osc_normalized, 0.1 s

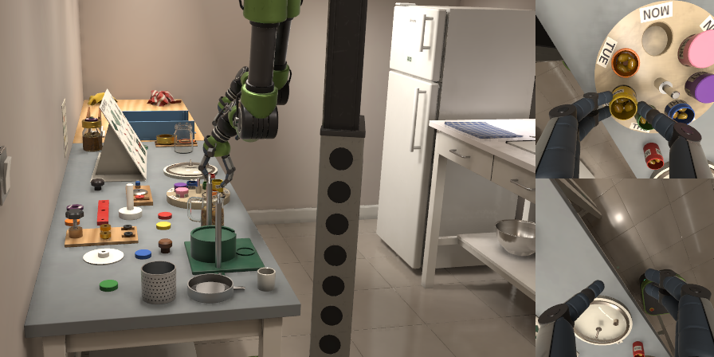R 329 -653 111, 0 0 -100, -100 8 0, 56, tips 0 -37 146, 12 36 147, -12 36 147. L 281 -186 59, -1 0 -100, 99 -14 -1, 31, tips 0 24 145, 12 -24 146, -12 -24 146. Base. Camera -129 1826 665, 12 -95 -28, -99 -13 3

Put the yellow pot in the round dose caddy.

[0.000, 0.000, 0.000, 0.000, 0.000, 0.000, 0.11, 0.000, 0.000, 0.000, 0.000, 0.000, 0.000, 0.000, 0.000, 0.000, 0.005, 0.000, -0.013, 0.000, 0.000, 0.000, 0.74, 0.000, 0.000, 0.000, 0.000, 0.000, 0.000, 0.000, 0.000, 0.000, 0.000, 0.000, 0.000]
